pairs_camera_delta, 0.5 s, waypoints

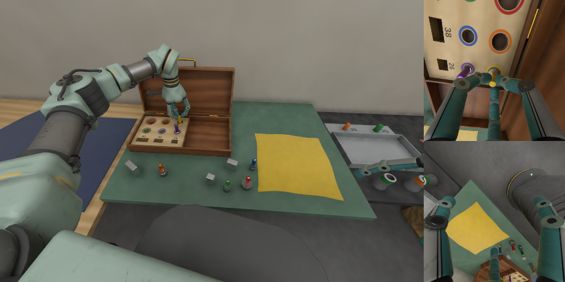R 400 117 337, 0 67 75, -96 19 -18, 142, tips 0 -82 147, 71 41 147, -71 41 147. L -150 -117 725, 0 66 75, -59 -60 54, 13, tips 0 10 146, 13 -7 147, -16 -9 147. Base. Head 15 48. Camera 1388, 0 -67 -75

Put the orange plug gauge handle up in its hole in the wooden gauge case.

R: position x=+0 y=+1 z=-1 rotation rx=+0.1 ry=+0.0 rz=+0.0 | L: position x=-11 y=+45 z=-96 rotation rx=+0.0 ry=+0.0 rz=+0.0 grip=+23 thumb thumb_x=+0 thumb_y=+16 thumb_z=+1 index index_x=+9 index_y=-7 index_z=+0 middle middle_x=-6 middle_y=-4 middle_z=+0 | base forward=+0 left=+0 turn_left=+0.0 | head pan=-0.2 tilt=+0.0
